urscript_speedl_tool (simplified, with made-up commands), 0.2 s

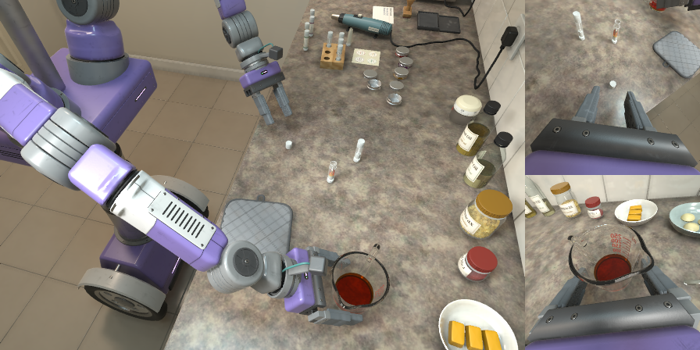R 134 625 242, 85 53 5, 5 0 -100, 94. L 24 593 676, 40 71 -58, -83 0 -56, 45. Camera 664, -2 77 63, 100 3 0

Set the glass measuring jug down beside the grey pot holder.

right: speedl(in_tool([-0.003, -0.001, 0.071, 0.00, 0.00, 0.00]), a=5)
right: rq_move(0)
left: speedl(in_tool([0.000, -0.001, 0.000, 0.00, 0.00, 0.00]), a=5)
left: rq_move(133)
